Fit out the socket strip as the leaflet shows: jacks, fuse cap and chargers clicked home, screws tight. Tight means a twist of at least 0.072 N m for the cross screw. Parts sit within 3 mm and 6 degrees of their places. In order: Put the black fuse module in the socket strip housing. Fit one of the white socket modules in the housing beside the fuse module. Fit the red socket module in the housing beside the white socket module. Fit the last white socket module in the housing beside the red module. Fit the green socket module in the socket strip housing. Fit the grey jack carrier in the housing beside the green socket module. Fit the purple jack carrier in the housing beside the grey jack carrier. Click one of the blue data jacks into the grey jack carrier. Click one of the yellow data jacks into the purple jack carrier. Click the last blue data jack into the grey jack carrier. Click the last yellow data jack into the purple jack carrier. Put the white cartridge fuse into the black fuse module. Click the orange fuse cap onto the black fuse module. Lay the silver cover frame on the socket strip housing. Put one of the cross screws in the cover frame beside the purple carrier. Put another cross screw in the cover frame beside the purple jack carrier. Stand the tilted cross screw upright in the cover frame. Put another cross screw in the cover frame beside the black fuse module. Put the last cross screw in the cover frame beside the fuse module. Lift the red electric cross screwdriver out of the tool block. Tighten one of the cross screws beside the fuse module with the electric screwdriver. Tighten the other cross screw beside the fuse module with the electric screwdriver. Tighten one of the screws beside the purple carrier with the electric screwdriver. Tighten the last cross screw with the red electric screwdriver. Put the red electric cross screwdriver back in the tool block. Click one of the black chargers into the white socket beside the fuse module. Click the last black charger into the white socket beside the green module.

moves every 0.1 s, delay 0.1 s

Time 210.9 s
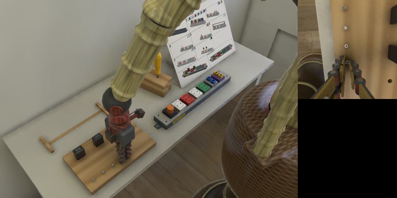C546 R480711384500600499432500573008e533551386

hold
hold
R502493500
R504481501
R511471509
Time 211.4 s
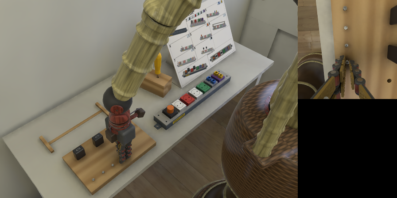C546 R480709384499600500431500572008e533550386

R524468521
R534474530
R538482535
R540490537
R541494538
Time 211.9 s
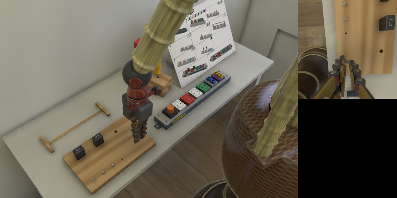C546 R497696400498600499431500572008e548536395

R542497539
R542498539
R542498539
R542499539
R542499539
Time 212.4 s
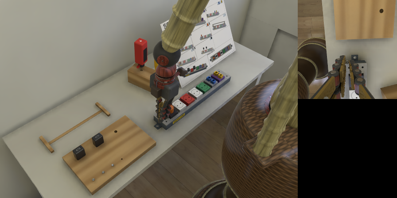C546 R517696419498600498431500572008e557532405

R542499539
R542499539
R542499539
R541499540502501499500
R541499541
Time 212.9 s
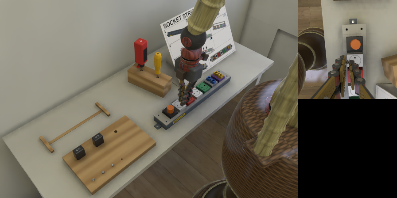C546 R538696440498600498431500572008e569529418

R541500541
R541500542
R540499542
R539499542
R538499544
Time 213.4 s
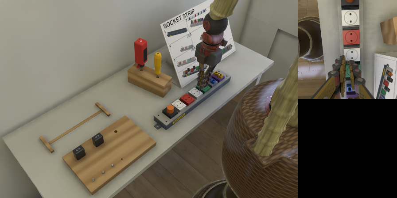C546 R559696462498600499432499573008e581530431

R537499545
R535500546
R533501547
R532505546
R531511544
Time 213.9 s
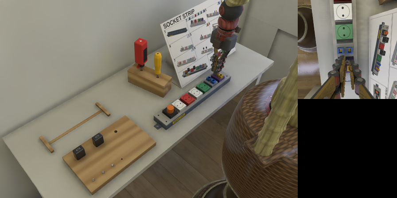C546 R579697489498600499432499573008e594534446

R524516535
R515519521
R507515509
R502507502
hold
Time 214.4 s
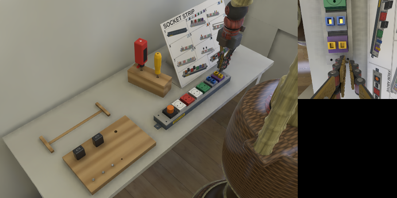C546 R586705499499600499432500573008e597541456

hold
R500499500
hold
R500499500
R499499499
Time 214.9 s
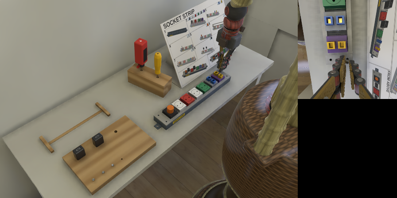C546 R586705499499600500432500573008e597542456

R499499499
hold
hold
R500499499501500500500
R499501499501500499500
R499502499
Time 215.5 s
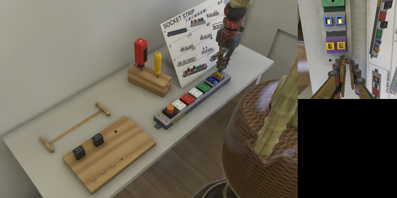C546 R585706499499600500432499573008e596542456

R500502499
R501502499
R501502499
R501502499
hold
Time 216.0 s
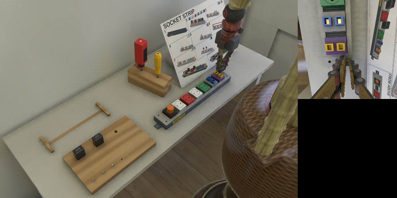C546 R585708499500600500432500573008e596544457

R500498499
hold
R500498500
hold
hold
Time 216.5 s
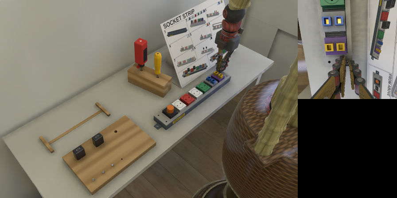C546 R585708499500600500432500573008e596543457

hold
R500498500500500500513
hold
hold
hold
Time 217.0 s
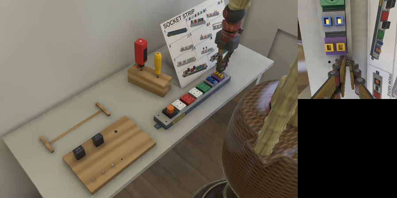C546 R585708499500600500432500573008e596543457

hold
hold
R500498499
R500488499
R498475498
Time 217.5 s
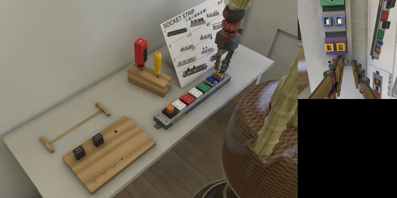C546 R585708499500600500432500573021e596543457

R489467495
R477467489
R465478481
R458491472
R457498465
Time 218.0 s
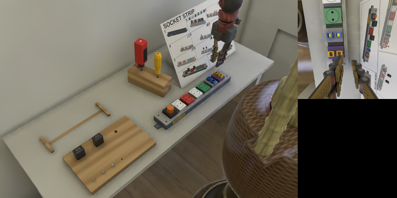C546 R574694493500600501432499573021e590533445

R459499461
R461499458
R462499457
R462499457
R463500456
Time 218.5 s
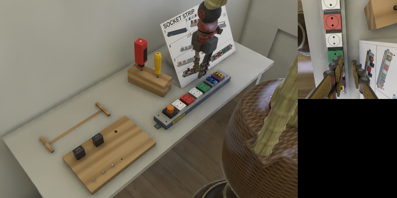C546 R552694472501600501432500573021e578531433

R463499456
R463499456
R464499455
R465499455
R464499455
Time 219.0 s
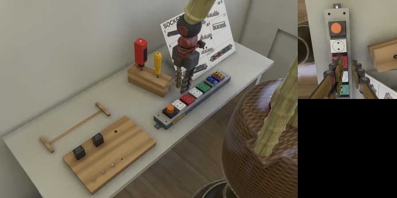C546 R532694449501600502432499573021e567530420

R464500455498499501500
R464499455
R464499455
R464499455
R464499455
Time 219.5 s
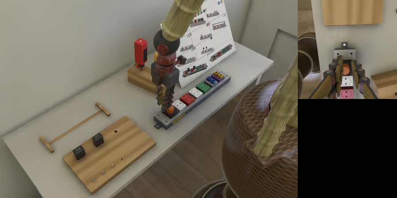C546 R514694428501600501431500572021e558532409

R464499455
R464499455
R464499456
R465500456
R465502455
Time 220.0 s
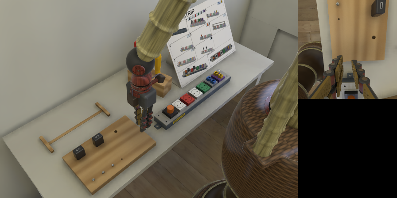C546 R493694402501600501431500572021e547536394

R465504455
R466508457
R468513460
R477516471
R488518483
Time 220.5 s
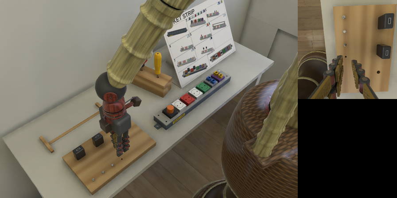C546 R476697382501600501431500572021e537544384

R495511492
R500503497
R501498499499500501500
hold
R501499500
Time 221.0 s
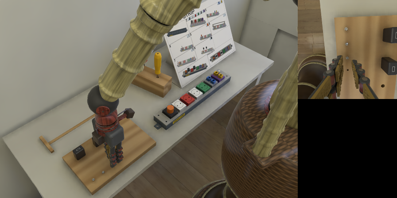C546 R473703377500600500431500572021e534548382

hold
hold
hold
R502498499
hold
hold
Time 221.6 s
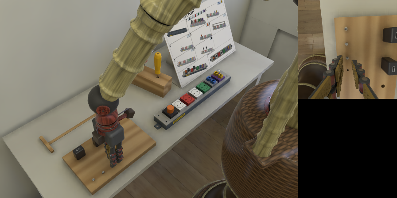C546 R473703377500600500431500572021e534548382

hold
R502508500500500500496
R502517500
R502518500
R500511500
